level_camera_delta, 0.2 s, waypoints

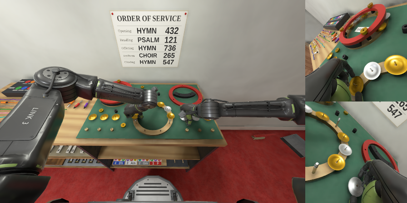R 183 499 348, -1 100 0, -19 0 98, 29, tips 16 16 107, 16 77 107, 6 44 74, -10 40 66, -22 39 59. L -105 491 357, -1 100 0, 91 1 -42, 23, tips 17 -21 107, 17 -73 108, 6 -45 64, -10 -42 58, -22 -41 52. Base. Head 0 46. Camera 515, 0 72 70, 100 0 0

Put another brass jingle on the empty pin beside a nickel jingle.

R500500500500500500494t501503499i501495500m500500500r500500500l501500499 L500500500500500500501t500501500i500499500m500500500r500500500l500500501 B500500500
